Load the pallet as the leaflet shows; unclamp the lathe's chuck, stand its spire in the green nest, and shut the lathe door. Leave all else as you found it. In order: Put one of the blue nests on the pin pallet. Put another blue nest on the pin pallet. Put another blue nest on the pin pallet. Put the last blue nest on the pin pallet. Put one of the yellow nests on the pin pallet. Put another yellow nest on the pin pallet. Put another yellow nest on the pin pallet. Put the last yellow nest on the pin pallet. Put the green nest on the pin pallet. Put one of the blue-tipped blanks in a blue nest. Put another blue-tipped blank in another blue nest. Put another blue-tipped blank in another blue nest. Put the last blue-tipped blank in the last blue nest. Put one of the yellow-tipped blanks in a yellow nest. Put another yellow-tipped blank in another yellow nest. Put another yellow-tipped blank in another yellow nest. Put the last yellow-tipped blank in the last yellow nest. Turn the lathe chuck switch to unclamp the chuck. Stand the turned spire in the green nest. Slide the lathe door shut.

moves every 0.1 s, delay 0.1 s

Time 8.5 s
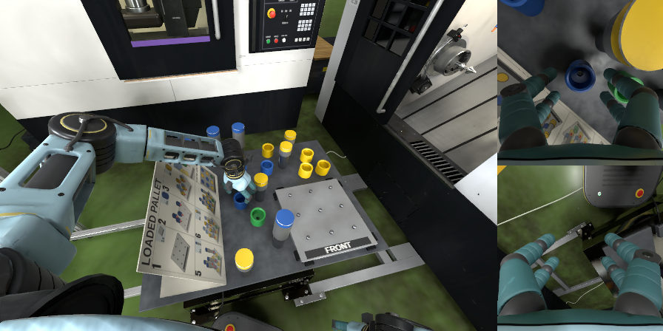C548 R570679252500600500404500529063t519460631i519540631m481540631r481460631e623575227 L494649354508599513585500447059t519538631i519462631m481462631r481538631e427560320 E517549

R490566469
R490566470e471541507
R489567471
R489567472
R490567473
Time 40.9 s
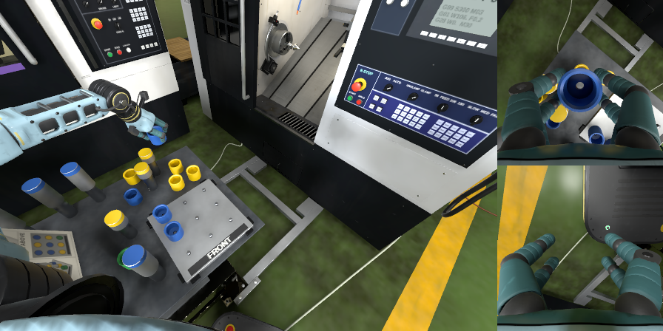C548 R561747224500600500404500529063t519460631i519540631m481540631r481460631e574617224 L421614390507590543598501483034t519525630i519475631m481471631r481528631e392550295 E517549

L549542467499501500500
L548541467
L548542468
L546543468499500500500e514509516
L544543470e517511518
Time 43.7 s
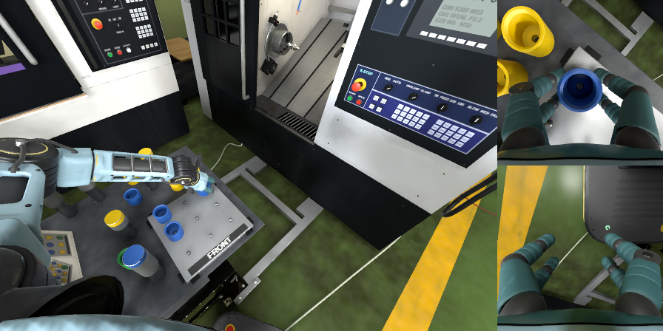C548 R561747225500600500404500529063t519460631i519540631m481540631r481460631e574617224 L457659367507592539598500482034t519525631i519474631m481471631r481528631e405563307 E517549

Lt500501500i500499500m500499500r500501500
Lt500503500i500497500m500497500r500503500
Lt500505500i500496500m500496500r500505500
Lt500513500i500488500m500490500r500511500
Lt500510500m500489500r500508500
L500499499i500493500m500495500r500505500
Lm500501500r500501500
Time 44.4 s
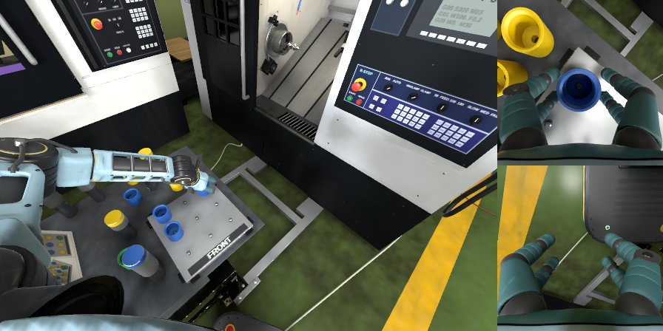C548 R561747225500600500404500529063t519460631i519540631m481540631r481460631e573617224 L457658367507592539598500482056t519536631i519464631m481462631r481537631e404563307 E517549

hold
L499499499m500502500
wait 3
L500488499
L499476498
L492462493499499500500
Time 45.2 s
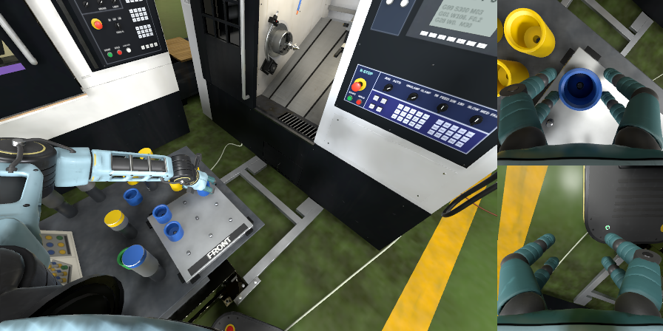C548 R561747224500600500404500529063t519460631i519540631m481540631r481460631e573617224 L457657367507592539598500482060t519538631i519462631m481462631r481538631e404563307 E517549

L482457486497498500500
L467461478496496501500
L454469472494495501500
L444477470493493501500
L439482472492493501500
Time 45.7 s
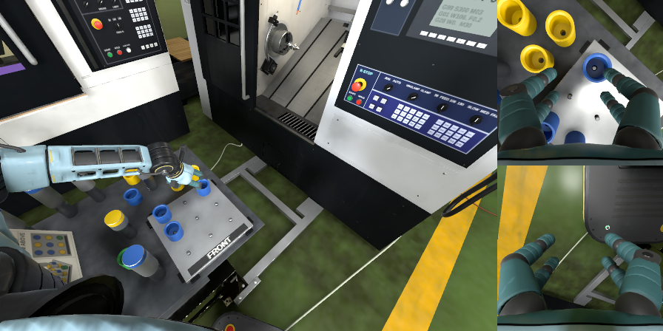C548 R561747225500600500404500529063t519460631i519540631m481540631r481460631e573617224 L446642360505593536599500486060t519538631i519462631m481462631r481538631e394556298 E517549

L435486477492492501500
L433488483492492501500
L431489490492492501500
L431490496492492500500
L431493503492493500500
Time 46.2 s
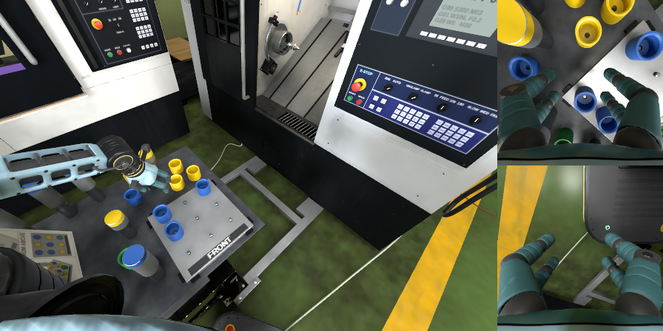C548 R561747225500600500404500529063t519460631i519540631m481540631r481460631e574617224 L420637353501597526600500496060t519538631i519462631m481462631r481538631e383553280 E517549

L432495509493493500500
L434502514493493501500
L440510517494493501500
L458523513
L477534508
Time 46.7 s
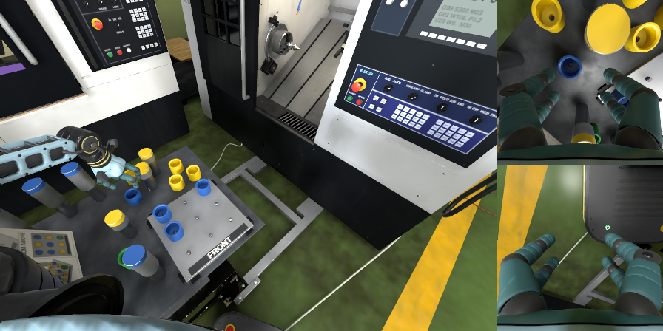C548 R561747225500600500404500529063t519460631i519540631m481540631r481460631e574617224 L393638357500599516600499506060t519538631i519462631m481462631r481538631e383552278 E517549

L492534502500499501500
L499529500
L501518498
hold
hold
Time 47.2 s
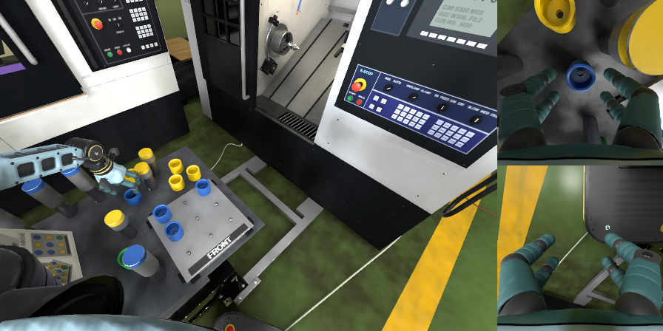C548 R561747225500600500404500529063t519460631i519540631m481540631r481460631e574617224 L389649358499599515600500507060t519538631i519462631m481462631r481538631e386555285 E517549

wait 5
L501499499
hold
hold
L501506499
L501513498
L501523498
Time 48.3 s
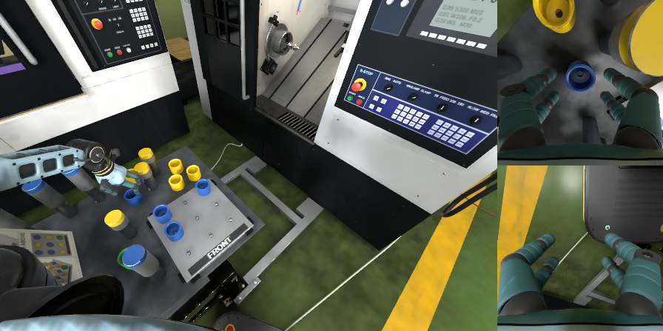C548 R561747225500600500404500529063t519460631i519540631m481540631r481460631e574617224 L390650358499599515600500508060t519538631i519462631m481462631r481538631e386555285 E517549

L501529498
L501528499500500500500
L501523499
L501514499
hold
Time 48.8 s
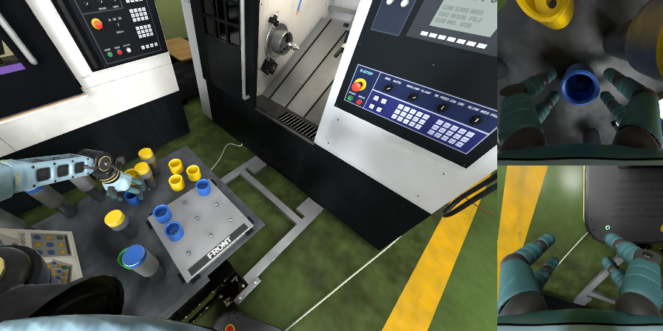C548 R561747225500600500404500529063t519460631i519540631m481540631r481460631e574617224 L390660358499599515600500508060t519538631i519462631m481462631r481538631e389558290 E517549

hold
hold
hold
Lt500488500i500512500m500512500r500488500
hold
Lt500488500i500512500m500512500r500488500
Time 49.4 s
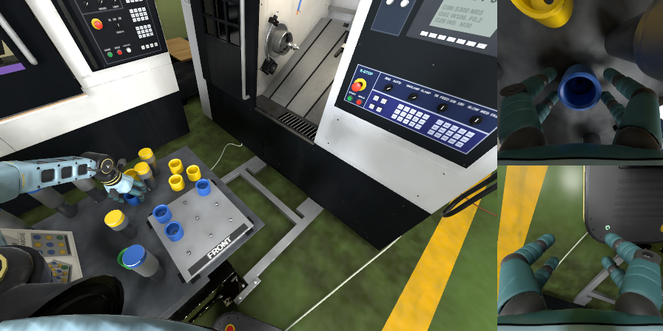C548 R561747225500600500404500529063t519460631i519540631m481540631r481460631e574617224 L390662358499599515600500508056t519536631i519464631m481464631r481536631e389559291 E517549

Lt500489500i500512500m500512500r500488500
Lt500498500i500504499m500505499r500495499
Lt500494498i500512496m500514496r500487496
Lt500491496i500516494m500518494r500483494
Li500515495
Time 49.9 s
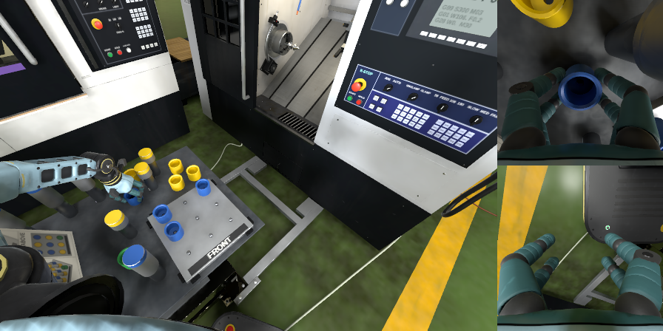C548 R561747225500600500404500529063t519460631i519540631m481540631r481460631e574617224 L390662358499599515600500508035t519526631i519474631m481472631r481528631e389559291 E517549

Lm500516495
Lt499492498
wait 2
L500488499
L501476497
L506461492500501500500
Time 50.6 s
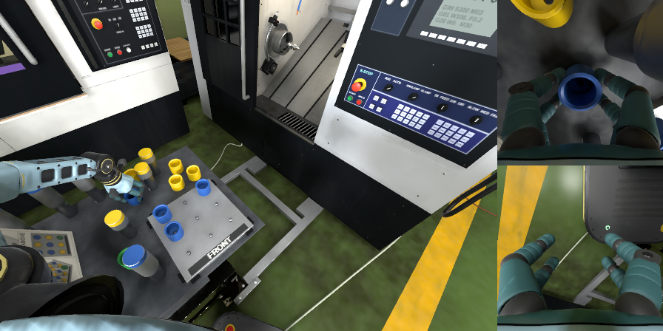C548 R561747225500600500404500529063t519460631i519540631m481540631r481460631e574617224 L390662358499599515600500508034t519525630i519475631m481472631r481527631e389559290 E517549

L514453485500504500500t500491498i500515496m500517495r500483495
L526455474500507500500t500490497i500517495m500520494r500480494
L537463465499510500500t500488497i500519494m500522493r500478493
L547473461499512500500t500487496i500521493m500523492r500477492
L553479461499513500500
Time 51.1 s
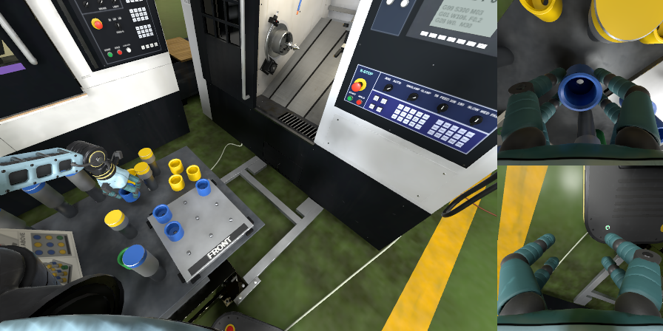C548 R561747225500600500404500529063t519460631i519540631m481540631r481460631e574617224 L395647353499599515600500503034t519525630i519475631m481473631r481527631e383553279 E517549

L558483464499514500500
L561485468499515500500
L565488473499515499500
L567491479499515499500
L569495485499515500500
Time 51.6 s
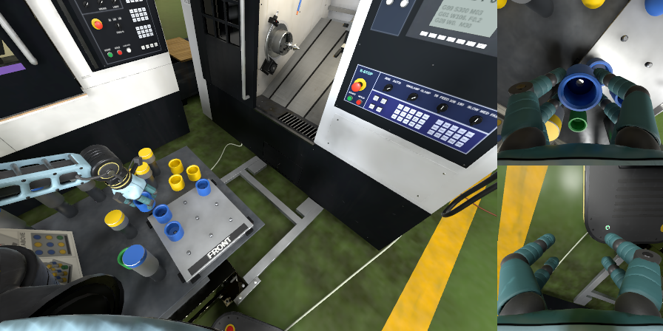C548 R561747225500600500404500529063t519460631i519540631m481540631r481460631e574617224 L416640340501599515599501484033t519524630i519475631m481473631r481527631e381550273 E517549

L570500491499515500500
L568508497499514500500
L564516501499513500500e525515549
L551524504499510499500e527515544
L537530504500508500500e525513536
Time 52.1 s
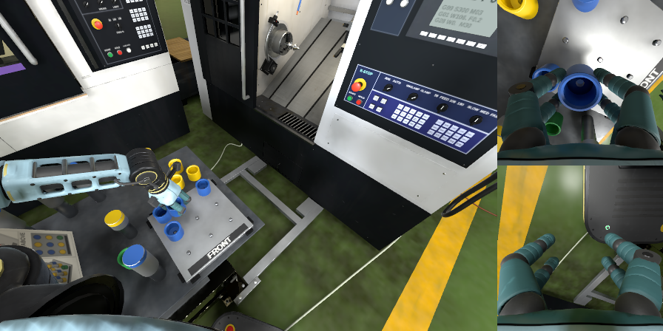C548 R561747225500600500404500529063t519460631i519540631m481540631r481460631e574617224 L446641336504599513593501463033t519524630i519475631m481473631r481527631e387555287 E517549

L522529502e518510524
L511525499
L504516499
L501508499500500499500
hold
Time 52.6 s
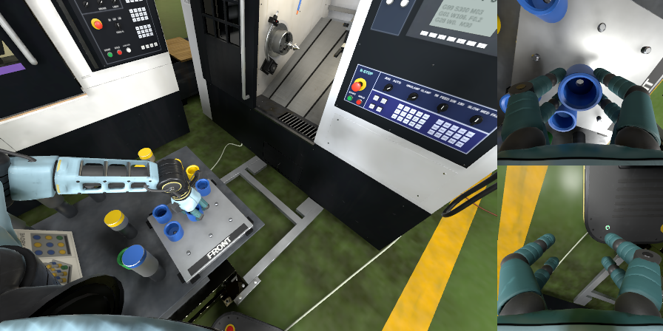C548 R561747224500600500404500529063t519460631i519540631m481540631r481460631e574617224 L455651337504599512590501457033t519524630i519475631m481473631r481527631e394560298 E517549

L500500499
hold
hold
L501503499
L501507499
L501511499
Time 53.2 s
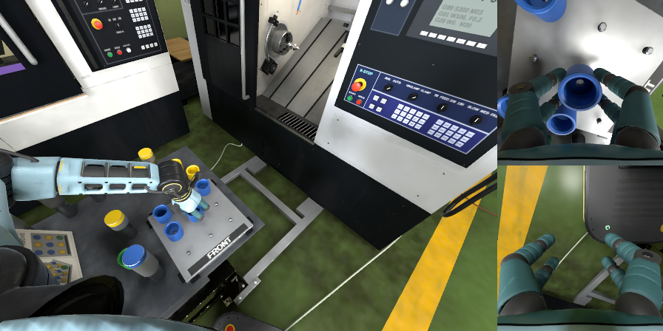C548 R561747225500600500404500529063t519460631i519540631m481540631r481460631e574617224 L455653337505599512590500457033t519524630i519475631m481473631r481527631e394560298 E517549

L500512499
L500512498
L500511498
L501508499t499489497
L501504499
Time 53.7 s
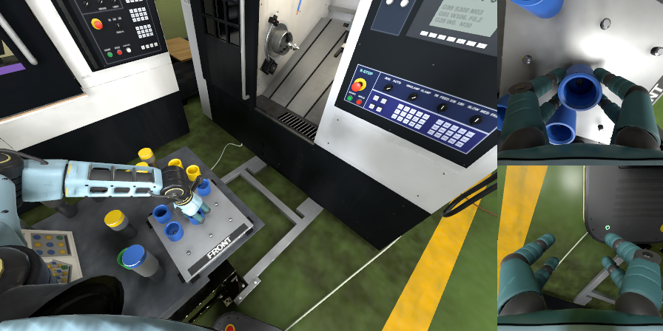C548 R561747225500600500404500529063t519460631i519540631m481540631r481460631e574617224 L455658337505599512590500457033t519524630i519475631m481473631r481527631e396562299 E517549

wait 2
Lt500491498i500516495m500518495r500483495
L501498499t500497500i500505499m500506499r500494499
Lt500501500i500499500m500499500r500501500
Lt500503500i500497500m500497500r500503500
Lt500505500i500496500m500496500r500505500
L500498499t500512500i500489500m500490500r500511500
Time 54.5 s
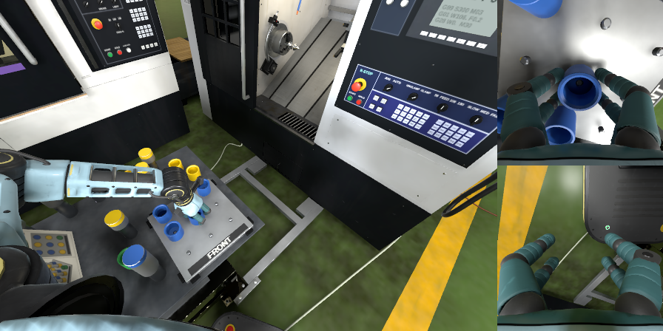C548 R561747225500600500404500529063t519460631i519540631m481540631r481460631e574617224 L456658337505599512590500457039t519527630i519472631m481469631r481529631e396562300 E517549

Li500489500m500489500r500509500
Lt500507501i500493500m500494500r500506500
L500494499m500499500
L500483500
L497470505500497499500
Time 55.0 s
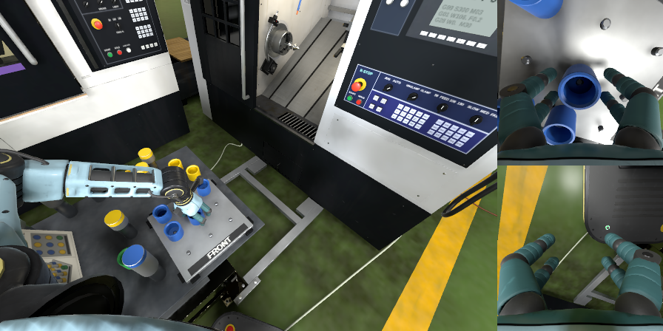C548 R561747225500600500404500529063t519460631i519540631m481540631r481460631e574617224 L455658337505599512590500457059t519538631i519462631m481461631r481538631e396562299 E517549

L492458515502492499500
L484457527504486498500
L479466537505481498500
L476479543506478498500
L474490546507477499500
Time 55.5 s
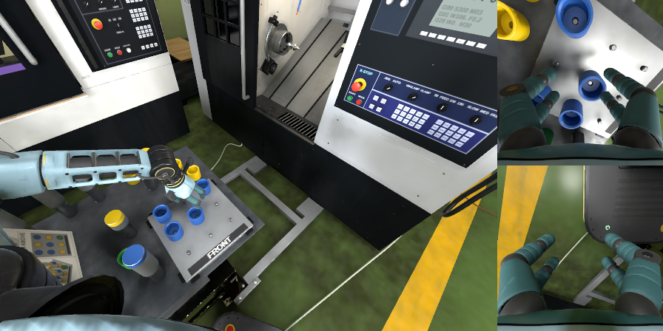C548 R561747225500600500404500529063t519460631i519540631m481540631r481460631e574617224 L451644344506599516595500468059t519538631i519462631m481461631r481538631e392557295 E517549

L474496547508476499500
L474499547508476500500
L474501547508476500500
L474501547508476500500
L474502547508476501500
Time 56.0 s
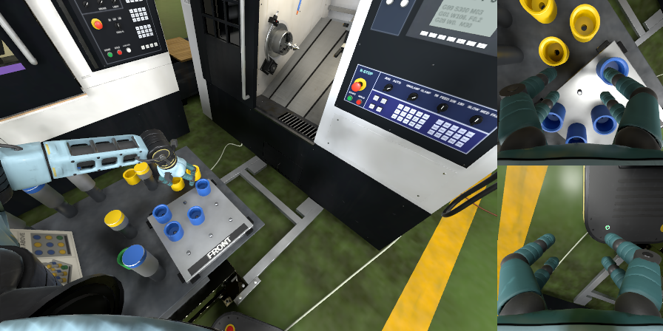C548 R561747225500600500404500529063t519460631i519540631m481540631r481460631e574617224 L440642365499596526600500504059t519538631i519462631m481461631r481538631e394558297 E517549

L474502548509475502500
L474504548509475502500e521505521
L474505547509476503500
L476506545508477503500
L478507541507479504500
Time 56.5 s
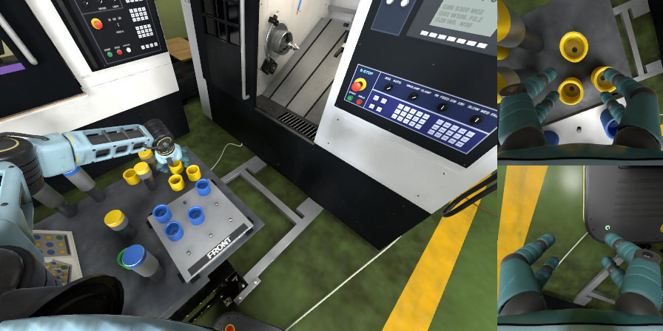C548 R561747224500600500404500529063t519460631i519540631m481540631r481460631e574617224 L429643385487593534593499537059t519538631i519462631m481461631r481538631e401560305 E517549

L482509534506483503500
L487511525505487503500
L492511516503492502500
L496508507502496502500
hold
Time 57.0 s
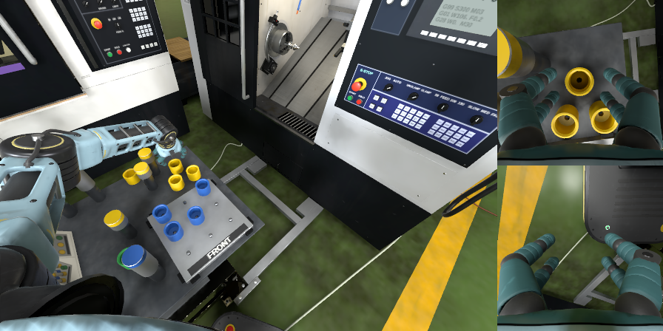C548 R561747224500600500404500529063t519460631i519540631m481540631r481460631e574617224 L422647396477591535584499555059t519538631i519462631m481461631r481538631e411564312 E517549

hold
hold
hold
L500507499
L500515499501499500500
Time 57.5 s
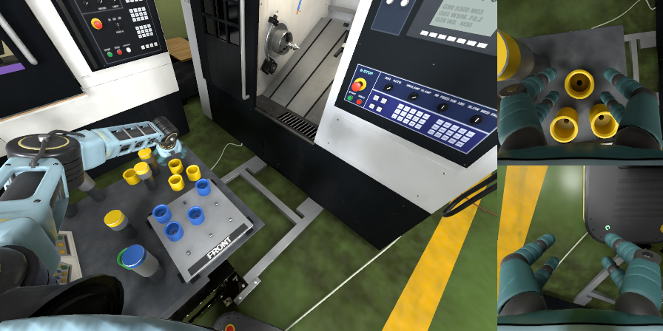C548 R561747224500600500404500529063t519460631i519540631m481540631r481460631e574617224 L422648397476590536583500556059t519538631i519462631m481461631r481538631e412565312 E517549

L500526499
L500532499
L501531499
L500526498
L500516498
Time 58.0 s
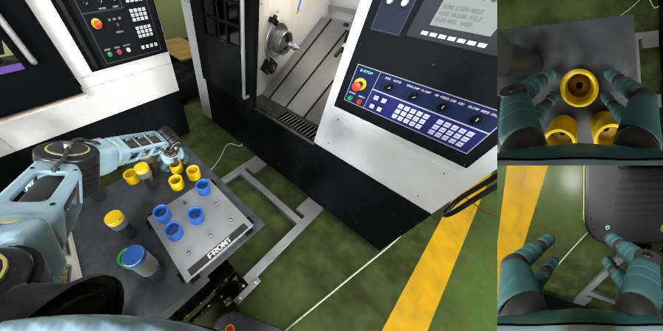C548 R561747224500600500404500529063t519460631i519540631m481540631r481460631e574617224 L422659397476590536582499557059t519538631i519462631m481461631r481538631e417570313 E517549

hold
hold
hold
hold
Lt500488500i500512500m500512500r500488500
hold
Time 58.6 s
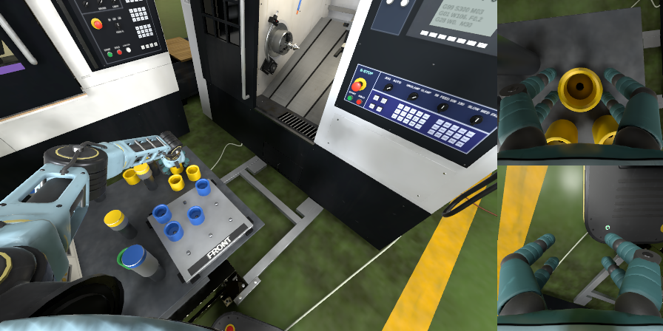C548 R561747224500600500404500529063t519460631i519540631m481540631r481460631e574617224 L421662397476590536582499557059t519538631i519462631m481461631r481538631e419573314 E517549

Lt500488500i500512500m500512500r500488500
Lt500489500i500512500m500509500r500492500
Lt500497499i500504499m500507499r500494499
Lt500492497i500512497m500516496r500485496
Lt500490496i500515495m500519494r500482495
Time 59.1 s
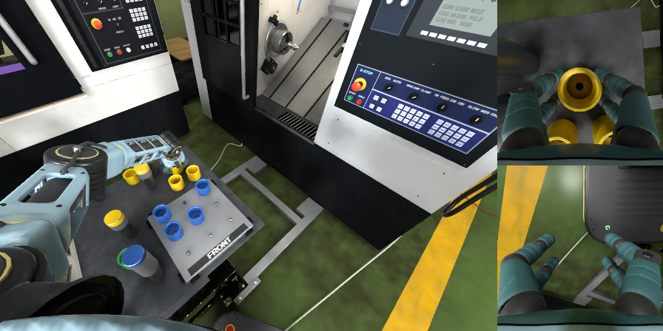C548 R561747224500600500404500529063t519460631i519540631m481540631r481460631e574617224 L421662397476590536582499557036t519526632i519473632m481470632r481529632e419573314 E517549

hold
Lt499491497
Li500513496
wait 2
L500489499
L501478498
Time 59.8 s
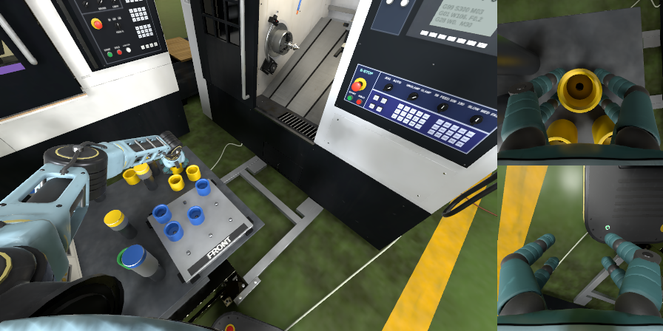C548 R561747224500600500404500529063t519460631i519540631m481540631r481460631e574617224 L421662397476590536582499557034t519525630i519475631m481470631r481529631e419573314 E517549

L502462495
L505452488499499500500i500514496m500519495r500482495
L511453474499498500500t500489497i500516495m500522494r500479494
L517462459499497500500t500488497i500519494m500524493r500477493
L522475448499496500500t500487496i500520493m500525492r500476492
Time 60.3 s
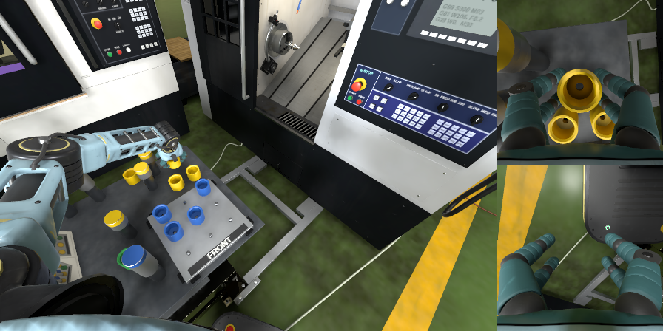C548 R561747224500600500404500529063t519460631i519540631m481540631r481460631e574617223 L422651396476590536582499557034t519525630i519475631m481470631r481529631e410565311 E517549

L525486442498495499500
L526495439498495499500i500519494
L526500438498495499500
L526505439498495499500
L525508441498495499500e493499493
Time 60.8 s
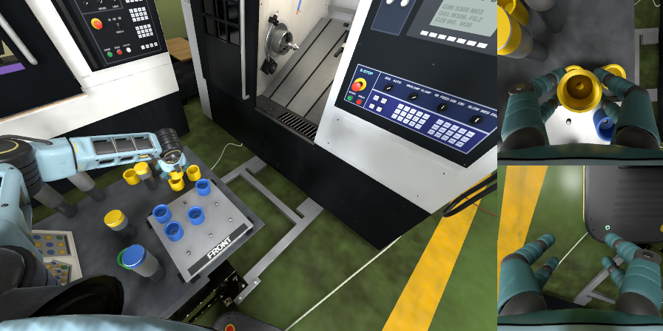C548 R561747225500600500404500529063t519460631i519540631m481540631r481460631e574617224 L431643375474590534579499561032t519524630i519475630m481471631r481528631e399560303 E517549

L522514449498495499500
L518519460
L512522473
L507520484499499500500
L503513493
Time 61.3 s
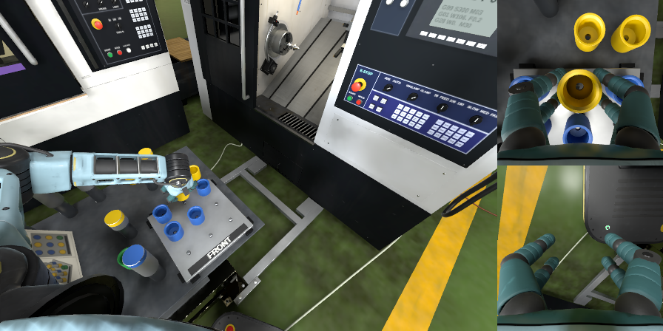C548 R561747225500600500404500529063t519460631i519540631m481540631r481460631e574617224 L440648355473591532575499566032t519524630i519475630m481471631r481528631e398562302 E517549

hold
L500502498
L500500498
hold
hold
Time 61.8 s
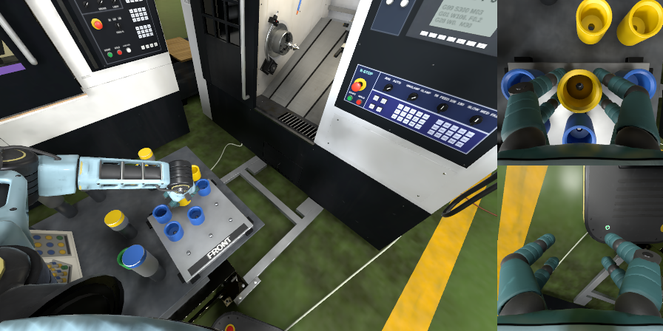C548 R561747225500600500404500529063t519460631i519540631m481540631r481460631e574617224 L441653353473591531575500567032t519524630i519475630m481471631r481528631e399563302 E517549

L500503499499500499500
L500507500498500499500
L500510499
L500512499499500499500
L501512499t500489497
L501512499
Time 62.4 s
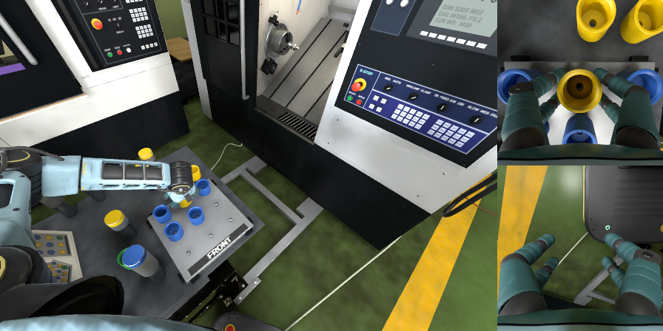C548 R561747225500600500404500529063t519460631i519540631m481540631r481460631e574617224 L441656353474592529575500567032t519524630i519475630m481471631r481528631e400564303 E517549

L501508499
hold
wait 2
Lt499494499i500510498m500513497r500488497
L501499499t499500500i500501500m500500501r500501500
Lt500502500i500498500m500498500r500502500
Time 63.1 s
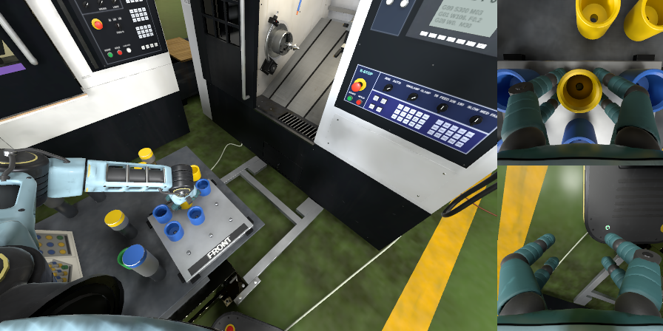C548 R561747225500600500404500529063t519460631i519540631m481540631r481460631e574617224 L441659353474592529575500567033t519524630i519475631m481470631r481529631e401565304 E517549

Lt500504500i500496500m500496500r500504500
Lt500512500i500489500m500491499r500510500
Lt500513500i500488500m500490499
Lt500509501m500495500r500506500
Li500496500m500499500r500502500
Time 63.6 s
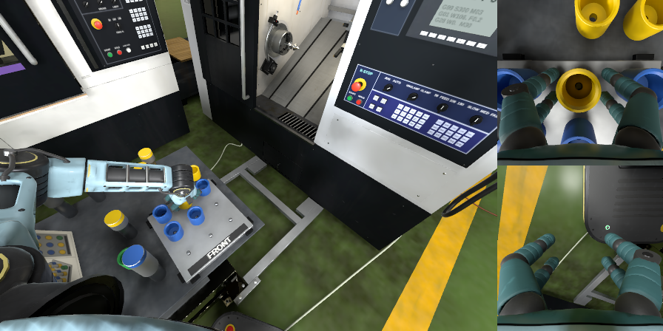C548 R561747225500600500404500529063t519460631i519540631m481540631r481460631e573617224 L441659353474592529575500567057t519537630i519464631m481461631r481538631e401565303 E517549

Lm500502500
Lt499500500i500501500
L499499499
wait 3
L500488499
L500475500500501500500
